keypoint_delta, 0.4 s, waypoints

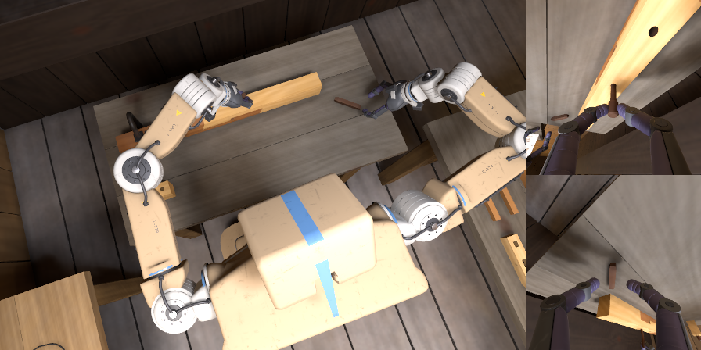R 332 1055 464, -47 87 18, -35 0 -94, 39, tips 0 -28 145, 0 27 146. L -58 1000 461, 34 87 36, -76 2 65, 9, tips 0 13 145, 0 -13 146. Base. Camera 1116, 0 98 22, 100 0 0

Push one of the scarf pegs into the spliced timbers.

R500500500491500475510500525t500508499i500489498 L500538500506500495493501506t500473484i500540473
